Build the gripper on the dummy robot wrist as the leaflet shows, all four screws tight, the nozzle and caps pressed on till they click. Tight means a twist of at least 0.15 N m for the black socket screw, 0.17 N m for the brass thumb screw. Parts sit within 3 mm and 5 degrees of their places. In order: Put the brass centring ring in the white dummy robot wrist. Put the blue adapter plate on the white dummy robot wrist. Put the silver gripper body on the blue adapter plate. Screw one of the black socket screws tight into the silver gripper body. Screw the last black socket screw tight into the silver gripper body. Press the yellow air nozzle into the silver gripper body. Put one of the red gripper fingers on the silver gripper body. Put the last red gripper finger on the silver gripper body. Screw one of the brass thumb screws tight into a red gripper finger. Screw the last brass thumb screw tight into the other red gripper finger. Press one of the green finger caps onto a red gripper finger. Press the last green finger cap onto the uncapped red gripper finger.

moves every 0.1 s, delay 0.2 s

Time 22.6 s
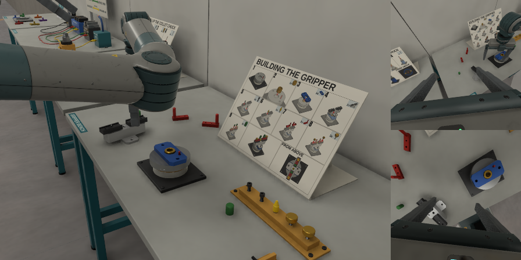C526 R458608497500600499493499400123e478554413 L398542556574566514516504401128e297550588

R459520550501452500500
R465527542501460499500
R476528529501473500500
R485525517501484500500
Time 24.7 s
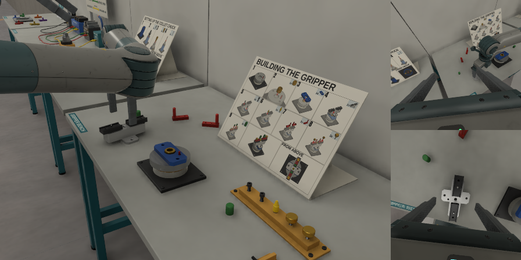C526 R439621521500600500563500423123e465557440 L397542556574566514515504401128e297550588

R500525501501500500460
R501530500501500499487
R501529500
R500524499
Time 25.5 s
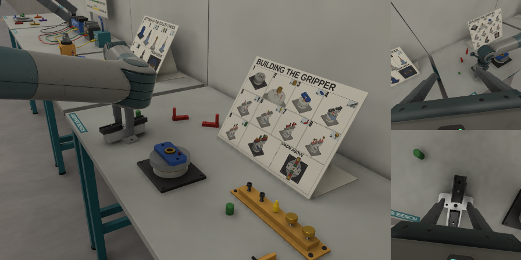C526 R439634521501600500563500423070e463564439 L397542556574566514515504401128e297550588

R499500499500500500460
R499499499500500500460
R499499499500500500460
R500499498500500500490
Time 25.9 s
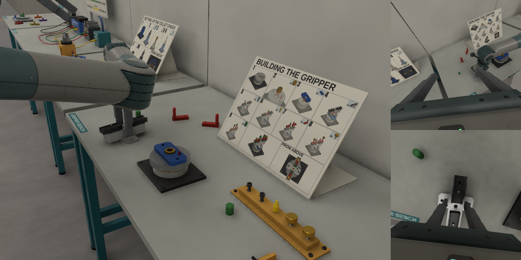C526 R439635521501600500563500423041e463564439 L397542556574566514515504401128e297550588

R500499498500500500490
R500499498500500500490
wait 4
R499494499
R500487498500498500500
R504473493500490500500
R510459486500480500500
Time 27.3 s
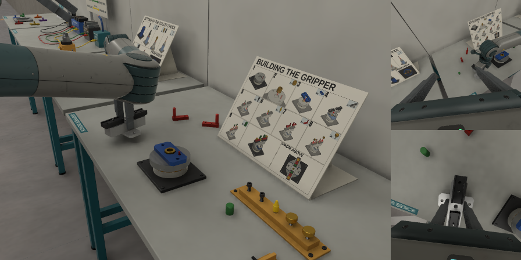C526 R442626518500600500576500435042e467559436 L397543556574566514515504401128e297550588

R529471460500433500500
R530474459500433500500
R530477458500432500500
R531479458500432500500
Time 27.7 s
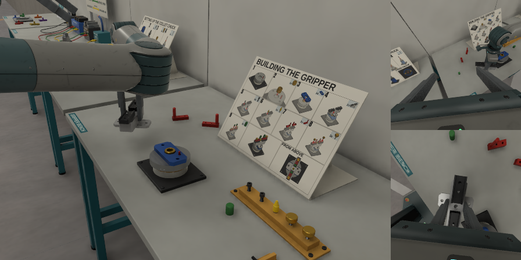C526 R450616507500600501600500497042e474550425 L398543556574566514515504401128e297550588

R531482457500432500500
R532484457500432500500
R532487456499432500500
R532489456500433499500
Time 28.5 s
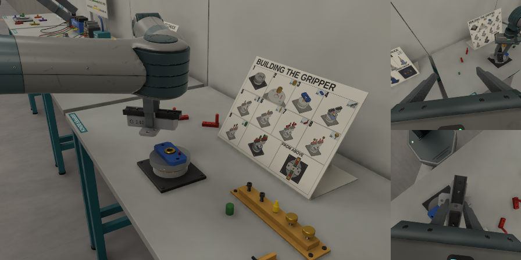C526 R470607481499600501513499599042e484542396 L398542556574566514515504401128e297550588

R524510466500466500500
R515512478500481500500
R506509489
R502504496
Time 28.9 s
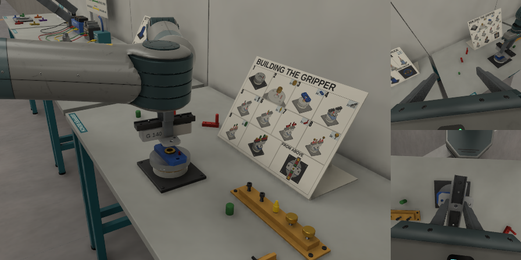C526 R480609468499600500456500590042e485542383 L398542556574566514515504401128e297550588

hold
hold
hold
hold
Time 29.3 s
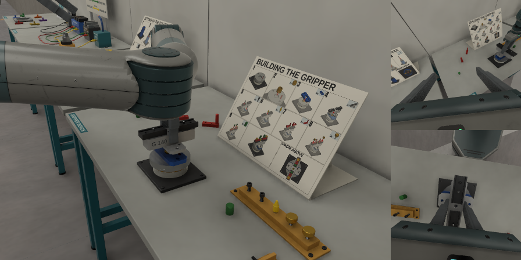C526 R482612466499600499450500586042e485544381 L398542556574566514516504401128e297550588

R499501499
R499505499501500499500
R499509499
R499509499
R499509498500500500500
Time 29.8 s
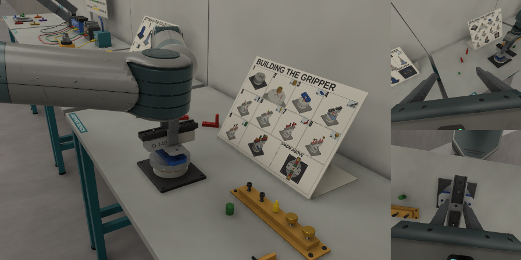C526 R482614466499600500450500586042e485545381 L398542556574566514515504401128e297550588

R499508498
R499505499
hold
hold
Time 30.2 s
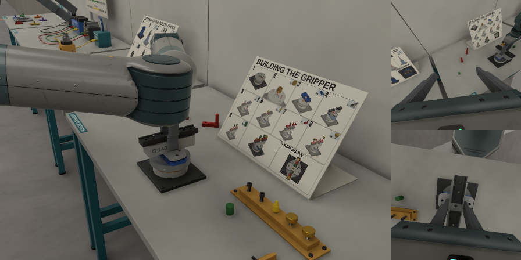C526 R482617466500600500450500586042e485547380 L398542556574566514515504401128e297550588

R499500499500500500514
R499499498
hold
hold
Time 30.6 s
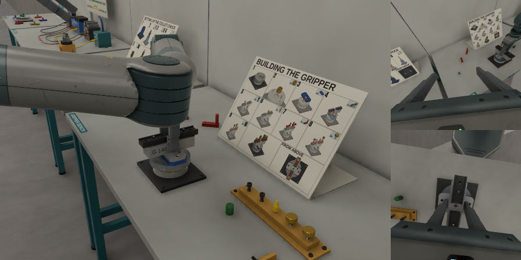C526 R482618466500600500449500586056e485547381 L398542556574566514515504401128e297550588

R500500498
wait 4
R499494499
R500486499
R501470498
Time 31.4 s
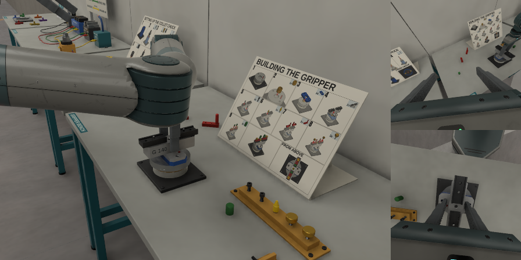C526 R482618466500600499450500586056e485547381 L398542556574566514515504401128e297550588

R506456495
R522451486
R541456475501500500488
R558469465500500500500
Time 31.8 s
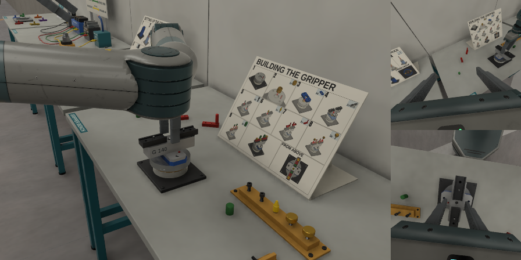C526 R483609465500600500450500586056e485544380 L398542556574566514515504401128e297550588

R568483459e499487472
R573495456
R574504456
R573513457
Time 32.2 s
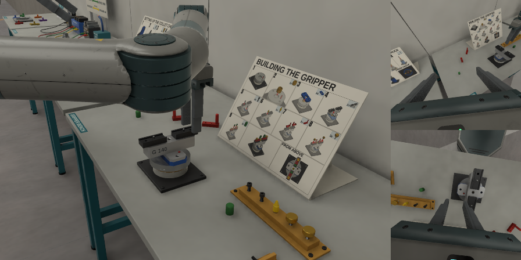C526 R500600455499600500449500586044e485538373 L398542556574566514515504401128e297550588

R570520458
R562530462
R552537469
R535536479
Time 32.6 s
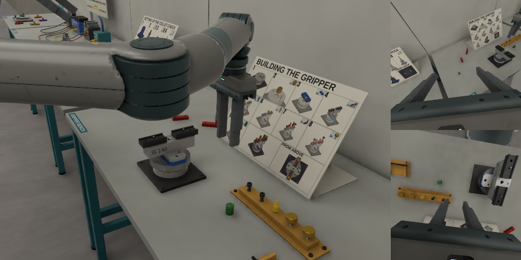C526 R523603442499600500449499586044e484538367 L398542556574566514516504401128e297551588

R520530488
R508519494500499498500
hold
hold
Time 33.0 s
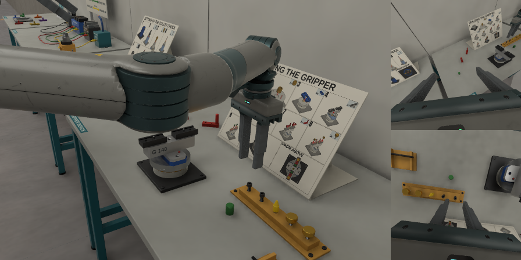C526 R534614436499600500450500586044e484543367 L398542556574566514515504401128e297550588

hold
hold
hold
hold
R499499500
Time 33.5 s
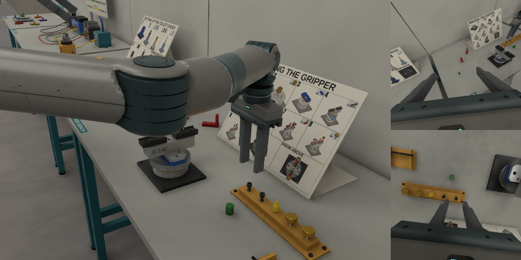C526 R534616435500600500449500586044e484544366 L398542556574566514515504401128e297550588

R499499501
hold
hold
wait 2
R500503499
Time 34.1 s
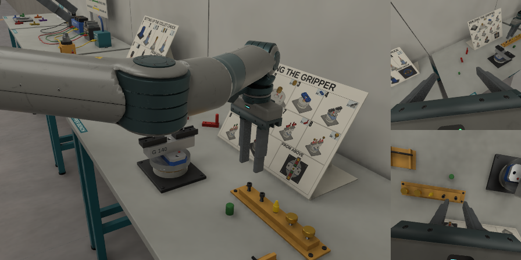C526 R534616436500600500449500586044e484544367 L398542556574566514515504401128e297550588

R500508499500500500486
R500517499
R499525499501501500500
R499530499
R499530499
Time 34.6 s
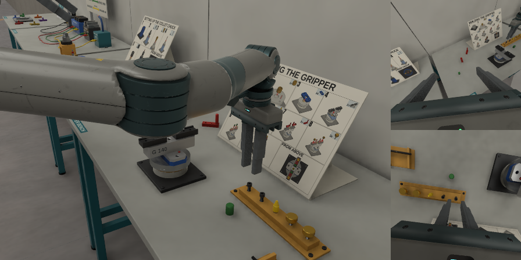C526 R535619436500600500449500586030e484545367 L398542556574566514515504401128e297550588

R499524499
R499517499
R499509499
hold
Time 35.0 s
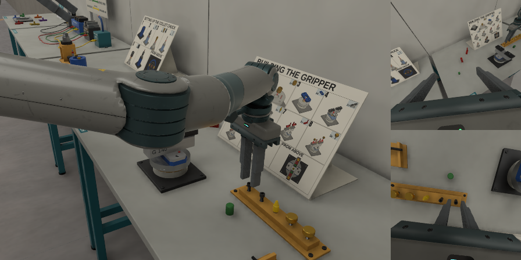C526 R535628436500600500450500586030e484550368 L398542556574566514515504401128e297550588

hold
R499500499500500500470
hold
hold
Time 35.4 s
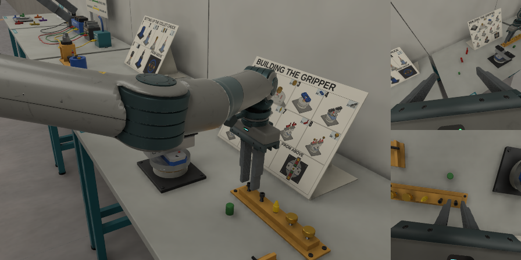C526 R535630436500600501450500586027e483551368 L398542556574566514515504401128e297550588

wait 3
R499495499
R499488499
R499473500
R496459501500499500500
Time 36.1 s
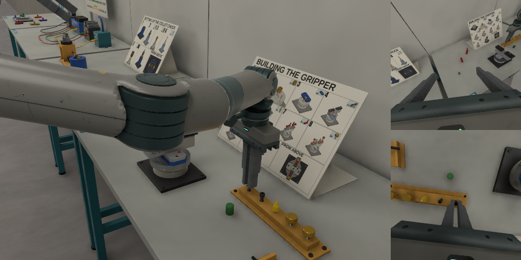C526 R534629436500600500449500586010e483551368 L398542556574566514515504401128e297550588

R484450506500492500500
R468448512500484500500
R453453519500475500500
R443460523499470500500
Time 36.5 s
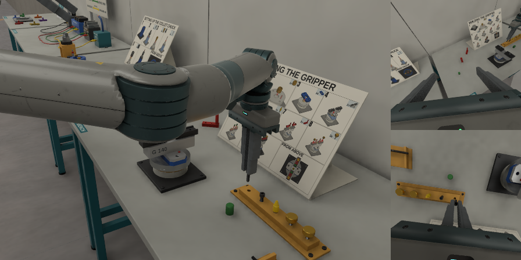C526 R532618437500600501446500584010e484546366 L398542556574566514515504401128e297550588

R436469526499467501500
R433476528499466501500e502486509
R430483529500465501500e502490512
R431490528500466501500
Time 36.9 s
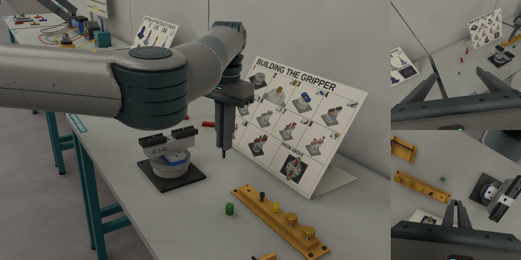C526 R515606444501600500423501564010e484540364 L398542556574566514515504401128e297550588

R436502525500470501500
R445514521500475501500
R462521515500483501500
R478522508
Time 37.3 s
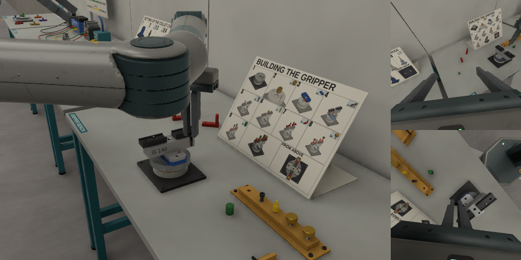C526 R495603453501600500406501533010e484538367 L397542556574566514515504401128e297551588

R491515503
hold
hold
hold
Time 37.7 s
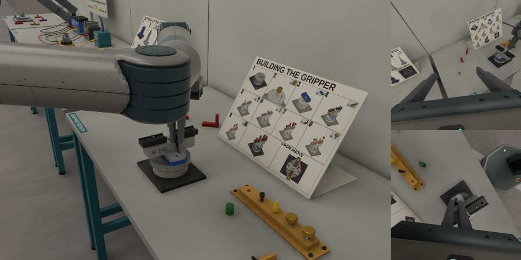C526 R488609456500600500403500523010e485541371 L398542556574566514515504401128e297551588

hold
R500502499
R500506498
R500510498
R499513498
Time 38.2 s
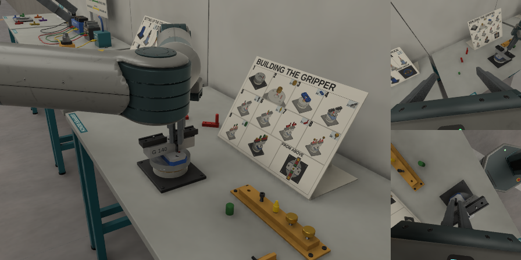C526 R488610456500600500403500523010e485542371 L398542556574566514515504401128e297551588

R499514499
R499515499
R500514499
R500514499
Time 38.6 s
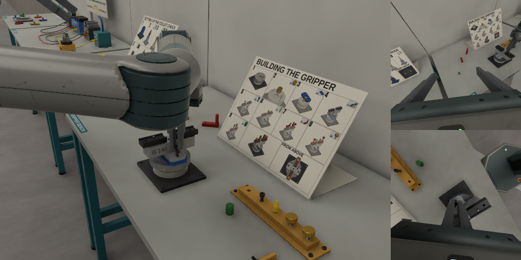C526 R488614456500600500403500523010e484544371 L398542556574566514515504401128e297551588

R499510499
hold
hold
hold
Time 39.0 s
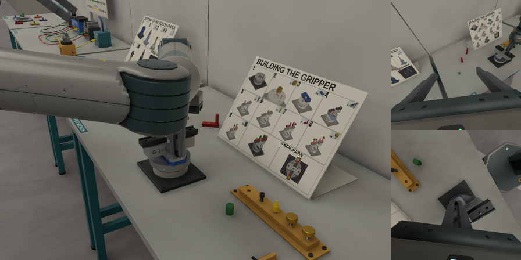C526 R488618456500600500403500523010e484546371 L398542556574566514515504401128e297551588

R499501499500523501500
R499501499500546501500
R499501499500566501500
R499501499500574500500
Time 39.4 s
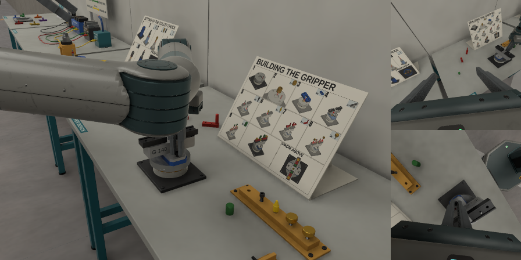C526 R488618456500600500405500532010e484546371 L398542556574566514515504401128e297551588

R499501499500577500500
R499501499500578500500e499506500
R499501499501578500500
R499501499501578500500
